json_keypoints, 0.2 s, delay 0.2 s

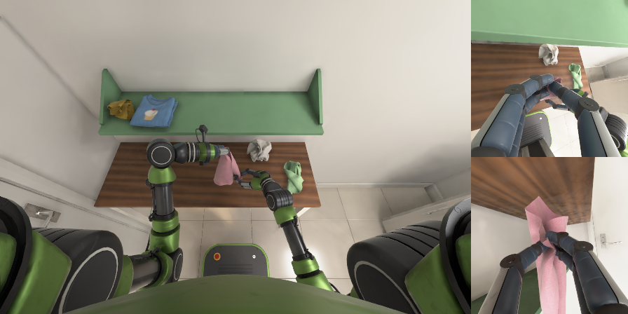R 447 -12 977, 35 79 -50, -92 40 0, 0, tips 0 -7 146, 12 2 147, -12 3 147. L 469 52 1169, 54 -42 -73, -27 -91 32, 0, tips 0 7 146, 12 -3 147, -12 -4 147. Base. Camera 100 0 1721, 52 0 -85, 0 -100 0
{"right": {"points": [404.9, -107.3, 1037.4, 456.0, -16.4, 977.2, 437.7, -8.3, 977.1], "thumb": [0.0, -6.9, 145.9], "index": [11.5, 2.3, 147.3], "middle": [-11.5, 3.1, 147.4]}, "left": {"points": [404.2, 101.7, 1256.6, 466.5, 42.6, 1172.1, 471.9, 60.8, 1165.8], "thumb": [0.0, 6.9, 145.7], "index": [11.5, -2.6, 146.8], "middle": [-11.5, -3.9, 147.2]}, "base": [0.0, 0.0, 0.000]}

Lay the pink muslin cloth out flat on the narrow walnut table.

{"right": {"points": [403.9, -106.0, 1048.0, 456.3, -17.9, 984.9, 438.1, -9.6, 984.4], "thumb": [0.0, 17.5, 131.0], "index": [11.5, -18.6, 136.1], "middle": [-11.5, -18.4, 136.0]}, "left": {"points": [402.6, 110.9, 1260.9, 465.7, 52.9, 1176.3, 471.4, 71.2, 1170.5], "thumb": [0.0, -18.0, 131.1], "index": [11.5, 16.5, 136.1], "middle": [-11.5, 16.1, 136.7]}}
